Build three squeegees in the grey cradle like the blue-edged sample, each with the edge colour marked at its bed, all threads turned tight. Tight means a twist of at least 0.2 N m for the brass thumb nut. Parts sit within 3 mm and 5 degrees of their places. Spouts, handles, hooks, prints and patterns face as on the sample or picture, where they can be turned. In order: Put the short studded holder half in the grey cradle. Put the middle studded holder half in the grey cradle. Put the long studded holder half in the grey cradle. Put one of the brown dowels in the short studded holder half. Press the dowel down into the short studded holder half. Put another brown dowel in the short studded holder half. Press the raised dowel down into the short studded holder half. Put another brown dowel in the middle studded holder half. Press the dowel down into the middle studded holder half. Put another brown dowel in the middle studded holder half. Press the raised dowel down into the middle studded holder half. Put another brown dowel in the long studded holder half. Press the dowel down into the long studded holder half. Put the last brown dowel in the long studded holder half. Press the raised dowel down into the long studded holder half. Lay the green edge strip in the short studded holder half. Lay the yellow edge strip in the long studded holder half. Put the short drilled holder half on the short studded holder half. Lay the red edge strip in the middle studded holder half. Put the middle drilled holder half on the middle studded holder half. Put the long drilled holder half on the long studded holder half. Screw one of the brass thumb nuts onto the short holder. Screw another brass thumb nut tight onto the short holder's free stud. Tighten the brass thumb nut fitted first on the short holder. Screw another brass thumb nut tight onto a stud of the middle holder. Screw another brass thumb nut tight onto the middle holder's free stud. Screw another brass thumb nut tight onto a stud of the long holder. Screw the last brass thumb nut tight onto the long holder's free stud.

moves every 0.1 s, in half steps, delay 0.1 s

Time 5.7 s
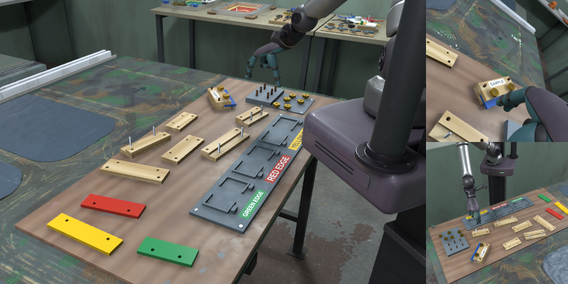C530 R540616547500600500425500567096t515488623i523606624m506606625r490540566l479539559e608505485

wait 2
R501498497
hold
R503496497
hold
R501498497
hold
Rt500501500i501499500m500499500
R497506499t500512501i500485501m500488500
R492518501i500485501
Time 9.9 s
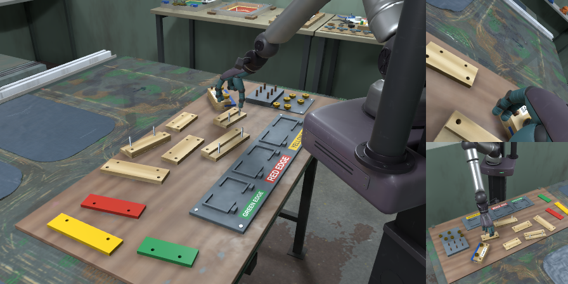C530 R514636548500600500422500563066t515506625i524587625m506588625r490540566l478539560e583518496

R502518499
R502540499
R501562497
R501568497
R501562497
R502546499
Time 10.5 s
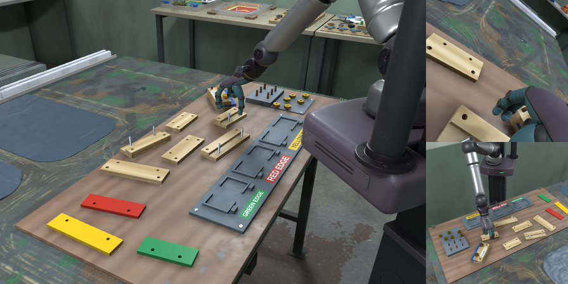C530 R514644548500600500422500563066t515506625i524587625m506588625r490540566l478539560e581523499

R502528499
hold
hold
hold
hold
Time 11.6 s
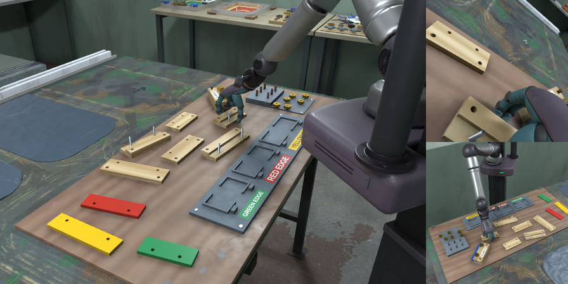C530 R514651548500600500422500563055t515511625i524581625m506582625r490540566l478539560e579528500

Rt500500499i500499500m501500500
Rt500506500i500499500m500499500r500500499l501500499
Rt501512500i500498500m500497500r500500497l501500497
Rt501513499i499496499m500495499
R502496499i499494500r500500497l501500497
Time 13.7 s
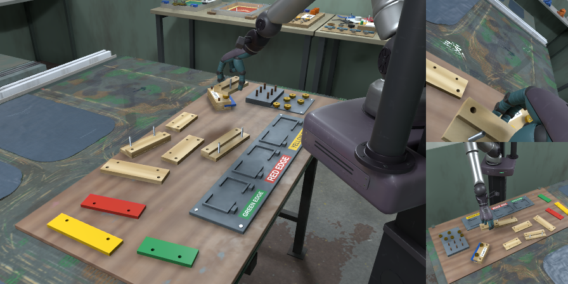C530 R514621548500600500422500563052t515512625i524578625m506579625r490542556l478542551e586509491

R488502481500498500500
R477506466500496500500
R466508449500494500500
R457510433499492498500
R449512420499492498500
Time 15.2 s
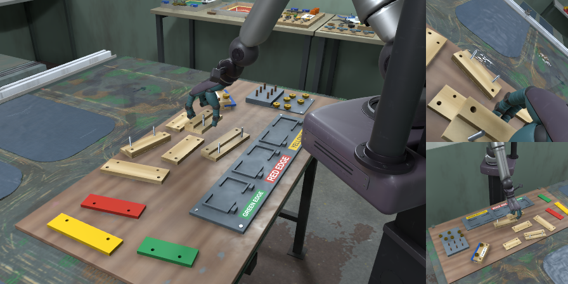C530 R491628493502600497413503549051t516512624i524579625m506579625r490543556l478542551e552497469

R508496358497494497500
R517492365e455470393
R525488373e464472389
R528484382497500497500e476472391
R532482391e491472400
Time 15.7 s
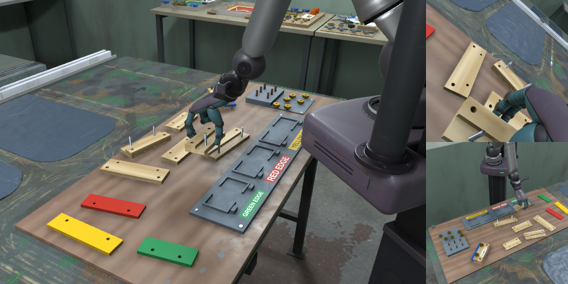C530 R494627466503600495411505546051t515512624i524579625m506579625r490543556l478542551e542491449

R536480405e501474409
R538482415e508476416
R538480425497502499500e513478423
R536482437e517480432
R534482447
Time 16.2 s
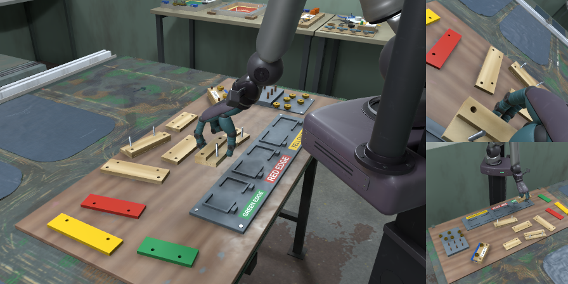C530 R501624448504600494412507547051t515512624i524579625m506579625r490543556l478542551e542486430

R530486457499502498500
R525488468
R520490476
R515492483
hold
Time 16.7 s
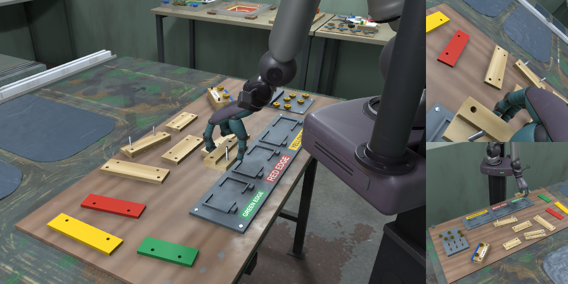C530 R506621440505600493413508548051t515512624i524579625m506579625r490543556l478542551e546483421

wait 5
R503498501
hold
hold
hold
R503514501e478512499
R503532501e456526503
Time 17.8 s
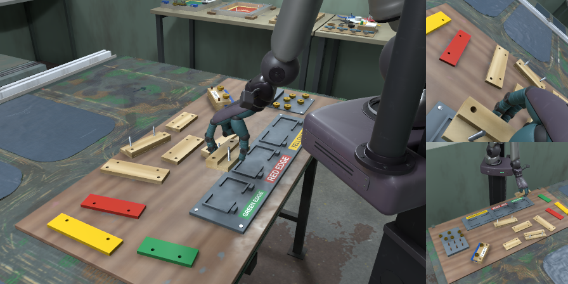C530 R506621440505600493413508548051t515512624i524579625m506579625r490543556l478542551e547482420

R502560499498500501500e420552512
R502582499e399572518
R504580498e406574518
R504556500e437554511
Re470528506
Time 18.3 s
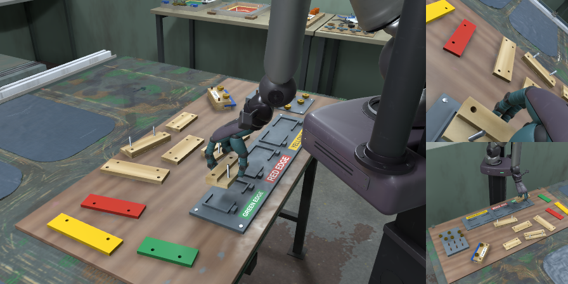C530 R506634440505600493413508548051t515512624i524579625m506579625r490543556l478542551e533492422

hold
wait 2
R502498499500502500500
R503498501 B500500501
B500499503
R502498506500502500500 B500499505
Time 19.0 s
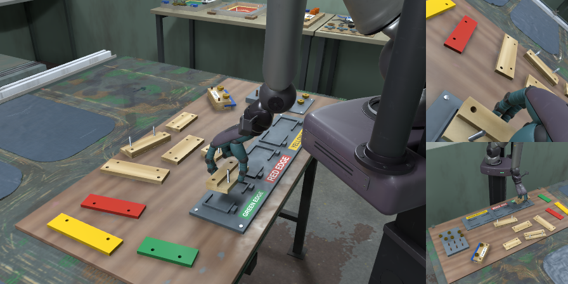C530 R507636440505600492413508548051t515512624i524579625m506579625r490543556l478542551e529495423

R503498507 B500499506
R502498510500504500500 B500498508
R503498512500506500500 B500497510
R504498514500506500500 B501497512
R505498517500508500500 B501497513
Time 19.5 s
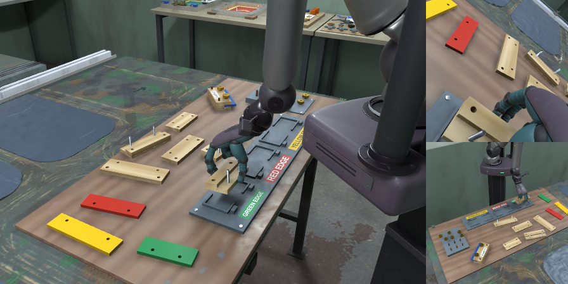C530 R507636439505600492412508548051t515512624i524579625m506579625r490543556l478542551e530495422

R503500518500508500500 B501497515
R504498520500508500500 B500496516
R505498522501508502500 B500496518
R506498524501510502500 B501495519
R505498526500512500500 B501495520
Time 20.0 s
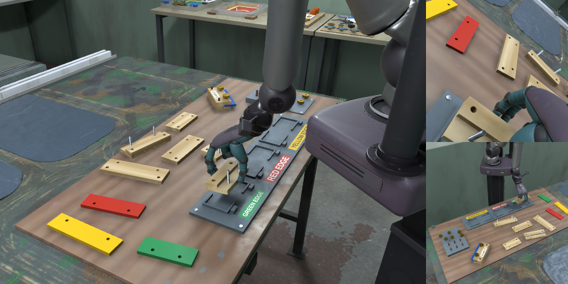C530 R507636439505600492412508547051t515512624i524579625m506579625r490543556l478542551e530495421

R505498528500512500500 B501495521
R505498528500512500500 B501495522
R505498528500512500500 B501494523
R504498531500512500500 B501494523
R505498533500512500500 B501494524
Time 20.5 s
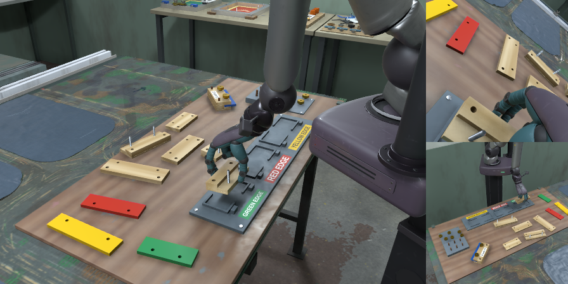C530 R507636439505600492412508547051t515512624i524579625m506579625r490543556l478542551e531496420

R505498533500512500500 B501494524
R507500532500514500500 B501494525
R507500532500514500500 B501494525
R507498532502514499500 B501494525
R505498533502514499500 B501494524
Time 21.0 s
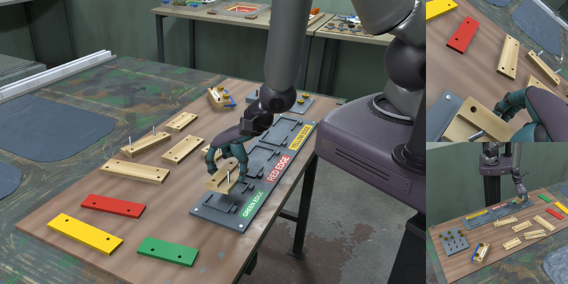C530 R507636439505600492412509547051t515512624i524579625m506579625r490543556l478542551e532496420

R507498532501512502500 B501495524
R505498533501512502500 B501495524
R506498530500512500500 B501495523
R506498530500512500500 B501494522
R505498528500512500500 B501494521
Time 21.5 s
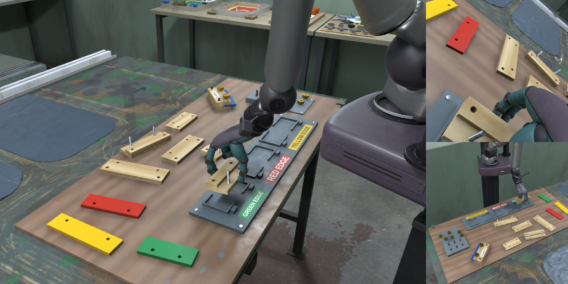C530 R507636439505600493412508547051t515512624i524579625m506579625r490543556l478542551e533496418

R505498528500512500500 B501495521
R505498526500512500500 B501496519
R504498524500510500500 B501496518
R505498522500510500500 B500496516
R505498522500508500500t500512499i499494499m500493498 B500496515
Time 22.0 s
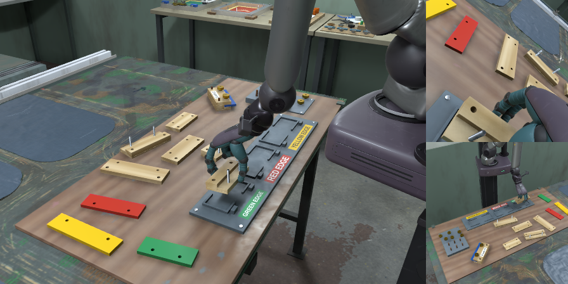C530 R507636439505600492413508548051t515512624i524579625m506579625r490543556l478542551e534496417

R506498519501508502500 B500497514
R505498517501506502500 B501497513
R504500514500506500500 B501497510
R503500512 B501498508
R502498510500504500500 B500499507
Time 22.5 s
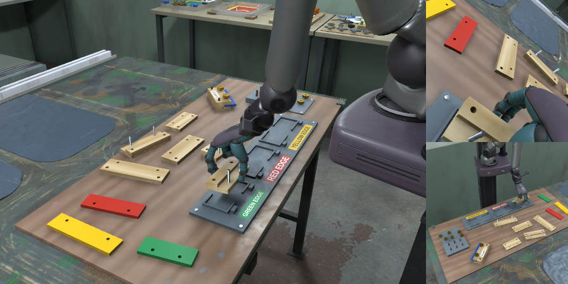C530 R507636440505600493413508548051t515512624i524578625m506578625r490543556l478542551e535496417

R503498507 B500499505
B500499503
hold
hold
hold
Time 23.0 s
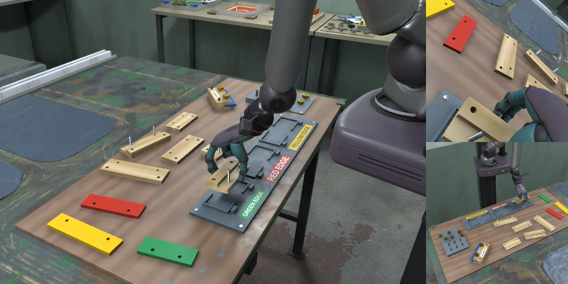C530 R507636440505600493413508548051t515512624i524578625m506578625r490543556l478542551e535496417

R502514499
R502530499
R502542499503500501500
R500544500
R502530499
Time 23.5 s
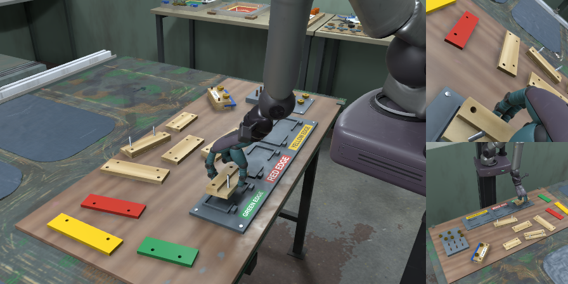C530 R507641440505600493413508548051t515512624i524578625m506578625r490543556l478542551e531500417

R502516499
hold
hold
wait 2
R500502500
R500504500
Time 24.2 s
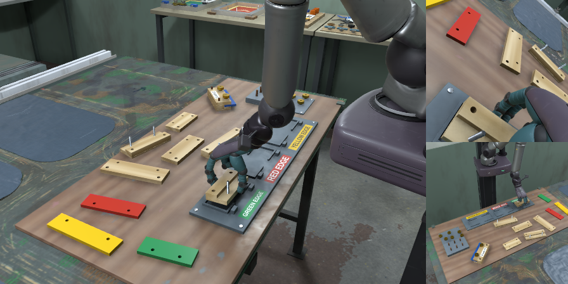C530 R506644440505600494413507548051t515512624i524578625m506578625r490543556l478542551e527505416

R502508499
R503510501
R502508504
R500508506
R502508504505500502500
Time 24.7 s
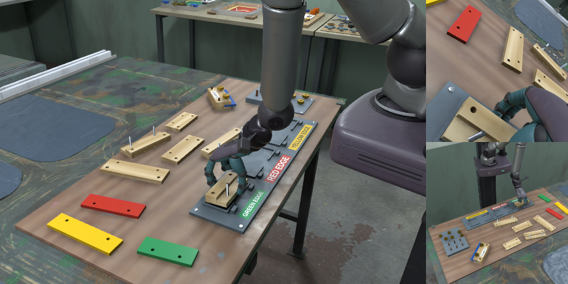C530 R506646440505600494413507548051t515512624i524578625m506578625r490543556l478542551e526506416

R504508498509500507500
R505508496513500510500
R507506495512500508500
R506504498509500505500
hold
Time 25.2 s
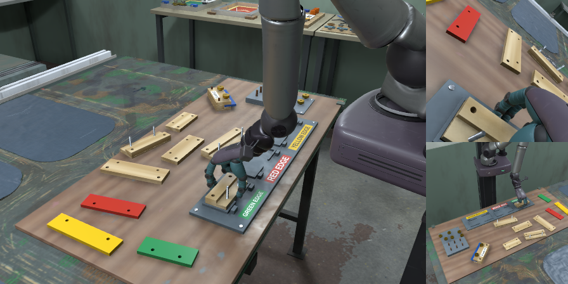C530 R506648440501600499413501549051t515512624i524578625m507578625r490543556l478542551e524511411

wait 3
Rt500506500i500497500m500497499
Rt500499500i500499500m500499500
Rt500498500i500502500m500502500
Rt500496500i500504500m500504500
Rt500493500i500511500m500511500r500499502l500499501
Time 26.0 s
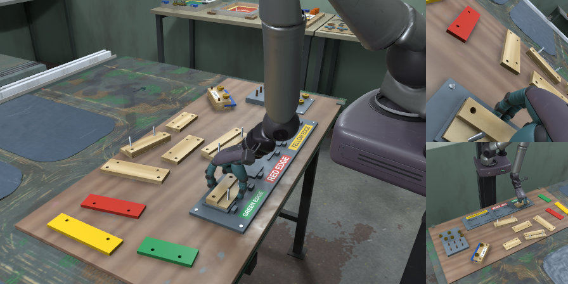C530 R506648440500600501413499549054t515509624i524579625m507579625r490543556l478542551e524512408

Rt500494500i500509500m500509500r500496504l501497503
Rt500498500r500499505l500499504
Ri500501500r500499503l500499503
R502498499r500501505l501499506
R502496499
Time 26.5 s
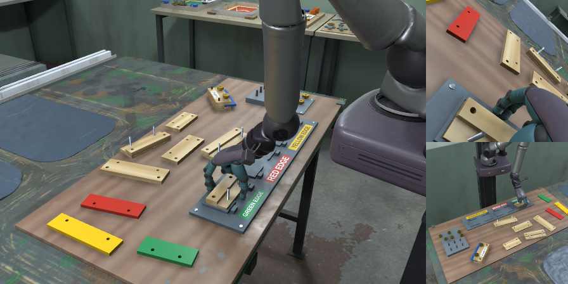C530 R506648440500600501413499549070t515504624i524589625m507589625r490541560l478540554e524512408

R502486499
R503470501r500500502
R503440501
R503404501r500499501
R495380509r500499501
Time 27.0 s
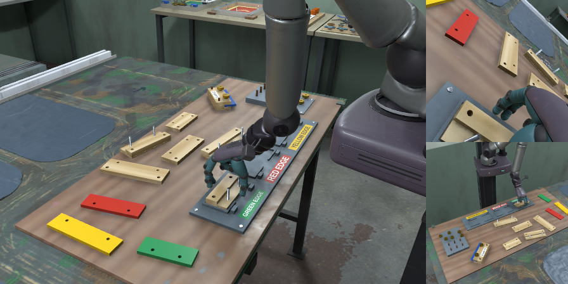C530 R506644440500600501413500549069t515505624i524589625m507589625r490541565l479539559e527507409

R482374525
R463396546
R442432570
R437464576
R444484567
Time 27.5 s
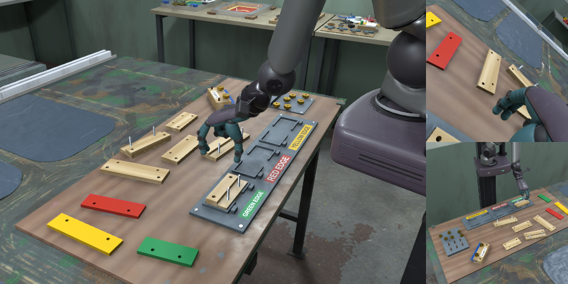C530 R501623445500600501413499548069t515505624i524589625m507589625r490540566l479539559e546488414

R461494547
R480498526
hold
hold
hold
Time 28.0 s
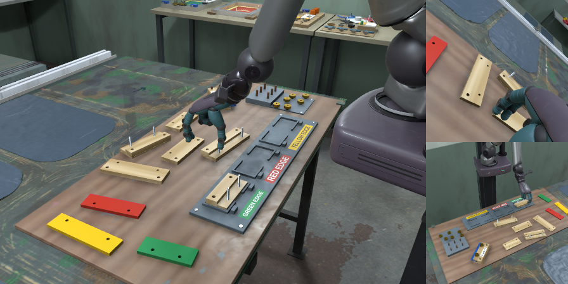C530 R493621454500600501413500549069t515505624i524589625m507589625r490540566l479539559e544488422

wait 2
R499502498497498499500
R494508492495496498500e492506506
R487518484491494493500e486510512
R480526478489490489500e479516522
R474532474486488486500e475518539
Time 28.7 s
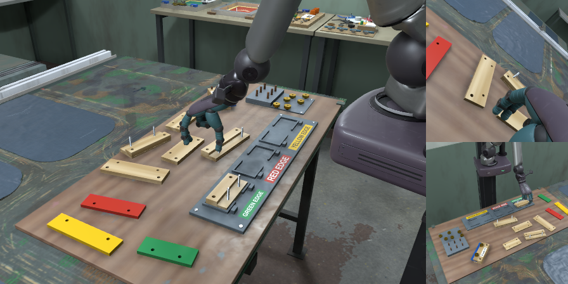C530 R491623453502600498412503547069t515505624i524589625m507589625r490540566l479539559e543489423

R468536476485486485500e472522553
R463538479484486483500e471526566
R459536485484486483500e473532576
R451532497487488484500
R444524512489490485500e482538597
